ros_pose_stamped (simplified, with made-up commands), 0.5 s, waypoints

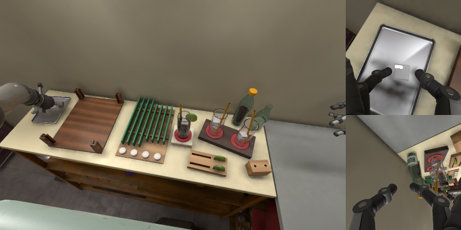R 603 -535 242, 35 60 -72, -87 50 -1, 23, tips 0 -21 145, 23 102 129, 0 20 147, -23 101 130. L 628 738 29, 44 24 -86, 35 -93 -8, 43, tips 0 31 145, 23 -99 132, 0 -29 146, -23 -98 133. Base. Head 8 52. Camera 130 10 722, 61 9 -79, 14 -99 0
right_pose: {position: {x: 0.6027, y: -0.5354, z: 0.2418}, orientation: {x: -0.464, y: 0.802, z: 0.185, w: 0.328}}
right_gripper: {position: 0.0232}
right_thumb: {thumb_x: 0.0000, thumb_y: -0.0212, thumb_z: 0.1448}
right_index: {index_x: 0.0230, index_y: 0.1024, index_z: 0.1290}
right_middle: {middle_x: 0.0000, middle_y: 0.0196, middle_z: 0.1467}
right_ring: {ring_x: -0.0230, ring_y: 0.1013, ring_z: 0.1304}
left_pose: {position: {x: 0.6284, y: 0.7383, z: 0.0291}, orientation: {x: -0.952, y: -0.160, z: -0.248, w: 0.084}}
left_gripper: {position: 0.0430}
left_thumb: {thumb_x: 0.0000, thumb_y: 0.0315, thumb_z: 0.1448}
left_index: {index_x: 0.0230, index_y: -0.0989, index_z: 0.1325}
left_middle: {middle_x: 0.0000, middle_y: -0.0293, middle_z: 0.1460}
left_ring: {ring_x: -0.0230, ring_y: -0.0984, ring_z: 0.1329}
base: {forward: 0.0000, left: 0.0000, turn_left: 0.000}
head: {pan: 0.140, tilt: 0.908}

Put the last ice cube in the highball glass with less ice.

right_pose: {position: {x: 0.6028, y: -0.5354, z: 0.2417}, orientation: {x: -0.464, y: 0.802, z: 0.186, w: 0.328}}
right_gripper: {position: 0.0235}
right_thumb: {thumb_x: 0.0000, thumb_y: -0.0221, thumb_z: 0.1447}
right_index: {index_x: 0.0230, index_y: 0.1021, index_z: 0.1292}
right_middle: {middle_x: 0.0000, middle_y: 0.0206, middle_z: 0.1468}
right_ring: {ring_x: -0.0230, ring_y: 0.1029, ring_z: 0.1291}
left_pose: {position: {x: 0.6284, y: 0.7383, z: 0.0290}, orientation: {x: -0.952, y: -0.160, z: -0.248, w: 0.084}}
left_gripper: {position: 0.0116}
left_thumb: {thumb_x: 0.0000, thumb_y: 0.0218, thumb_z: 0.1443}
left_index: {index_x: 0.0230, index_y: -0.1019, index_z: 0.1299}
left_middle: {middle_x: 0.0000, middle_y: -0.0182, middle_z: 0.1451}
left_ring: {ring_x: -0.0230, ring_y: -0.1018, ring_z: 0.1299}
base: {forward: 0.0001, left: -0.0001, turn_left: 0.000}
head: {pan: 0.143, tilt: 0.907}
